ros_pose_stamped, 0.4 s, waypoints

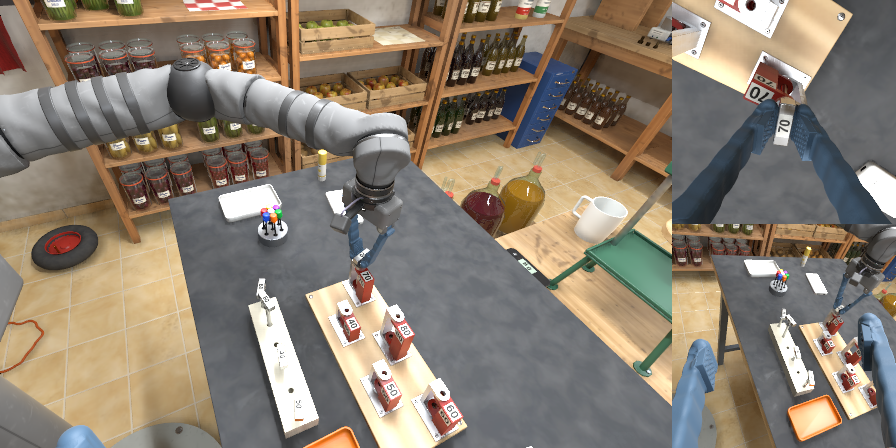R 282 -210 1256, 33 85 -41, 89 -15 42, 124. L 654 120 984, 0 0 -100, -47 88 0, 12. Camera 446 -298 1510, 24 68 -69, 96 -28 6
right_pose: {position: {x: 0.2816, y: -0.2096, z: 1.2561}, orientation: {x: -0.562, y: -0.623, z: -0.510, w: 0.191}}
right_gripper: {position: 0.1240}
left_pose: {position: {x: 0.6541, y: 0.1195, z: 0.9836}, orientation: {x: -0.242, y: 0.970, z: 0.000, w: 0.001}}
left_gripper: {position: 0.0118}

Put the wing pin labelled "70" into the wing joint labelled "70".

right_pose: {position: {x: 0.2816, y: -0.2097, z: 1.2561}, orientation: {x: -0.561, y: -0.623, z: -0.510, w: 0.192}}
left_pose: {position: {x: 0.6533, y: 0.1188, z: 0.9822}, orientation: {x: -0.077, y: 0.997, z: 0.004, w: 0.000}}
left_gripper: {position: 0.0476}
